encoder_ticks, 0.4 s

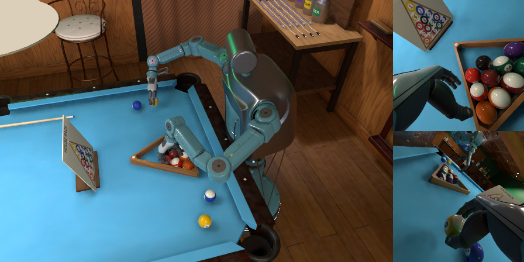R joints 65 76 -68 82 132 -62 -83, 483 -397 824, 6 17 -98, 34 92 17, 51, tips 15 14 124, 21 80 125, 4 80 125. L joints 81 31 -70 106 64 -97 61, 479 107 864, -41 5 -91, -90 13 42, 63, tips 15 -8 125, 22 -86 125, 4 -85 126. Torso joints 222. Base. Camera 684 1186 2063, -20 -70 -68, -96 27 1
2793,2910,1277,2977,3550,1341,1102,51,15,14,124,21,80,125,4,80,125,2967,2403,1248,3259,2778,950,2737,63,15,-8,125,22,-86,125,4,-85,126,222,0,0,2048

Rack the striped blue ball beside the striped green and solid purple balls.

2873,2894,1239,3100,3538,1410,1220,36,16,28,122,21,71,124,4,74,124,2924,2659,1277,3465,2810,1030,2636,64,15,-8,124,21,-85,125,4,-86,126,221,0,0,2048
